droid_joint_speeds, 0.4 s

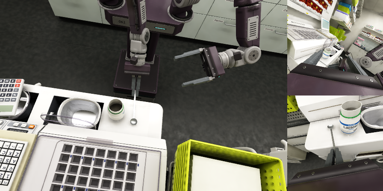R joints -32 40 115 52 -22 150, 527 12 10, 66 6 -75, 9 -100 0, 7. L joints 32 41 94 75 91 57, 505 172 216, 36 -92 -17, -90 -39 22, 94. Torso joints 596. Camera 868 19 737, -42 4 -91, -12 99 10

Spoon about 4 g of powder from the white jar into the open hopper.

[0.03, -0.20, 0.12, -0.04, 0.03, -0.06, 1.00, 0.00, 0.00, 0.01, 0.00, 0.00, 0.00, 0.15, 0.000]
